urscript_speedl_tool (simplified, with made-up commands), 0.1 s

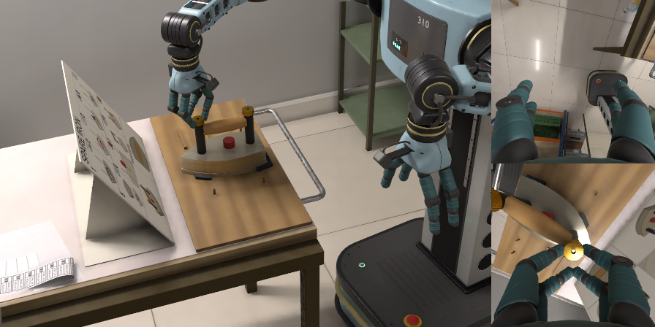R -176 906 1399, 0 100 0, -66 0 -75, 19, tips 19 -17 131, 19 19 131, -19 6 127, -19 -6 126. L 239 780 919, 0 100 0, -44 0 90, 112, tips 19 66 131, 19 -66 131, -19 -66 131, -19 66 131. Base. Camera 1057, -4 60 80, 100 6 0

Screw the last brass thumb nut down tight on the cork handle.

right: speedl(in_tool([0.000, 0.000, 0.000, -0.05, -0.05, 0.34]), a=5)
right: rq_move(247)
right: set_thumb([0.000, 0.000, 0.000])
right: set_index([0.000, 0.000, 0.000])
right: set_middle([0.000, 0.000, 0.015])
right: set_ring([0.000, -0.003, 0.015])
left: speedl(in_tool([0.000, 0.000, 0.000, 0.00, 0.00, 0.00]), a=5)
left: rq_move(0)
left: set_thumb([0.000, 0.000, 0.000])
left: set_index([0.000, 0.000, 0.000])
left: set_middle([0.000, 0.000, 0.000])
left: set_ring([0.000, 0.000, 0.000])
set_base([0.000, 0.000, 0.00])
